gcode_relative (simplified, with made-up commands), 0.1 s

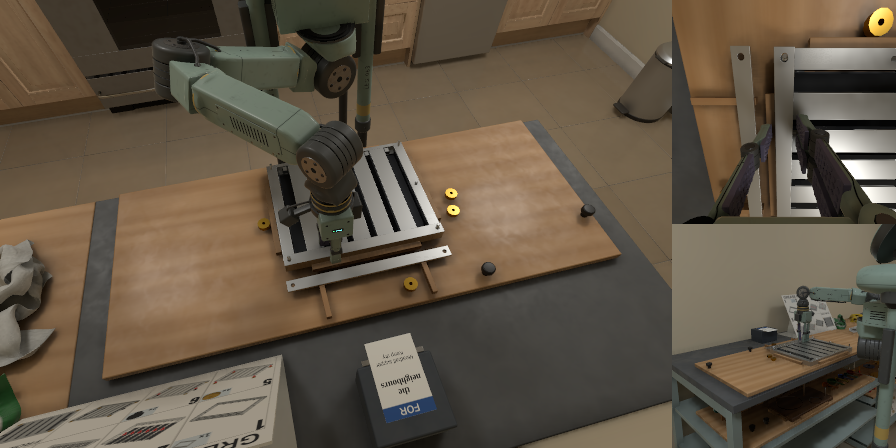R 678 -92 939, 0 0 -100, -100 0 0, 30. Base. Camera 1026 -164 1556, -54 12 -84, 24 97 -1

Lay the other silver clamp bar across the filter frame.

G91 G1 X0.1 Y2.0 Z7.0 A0.0 B0.0 C2.0 S26.5
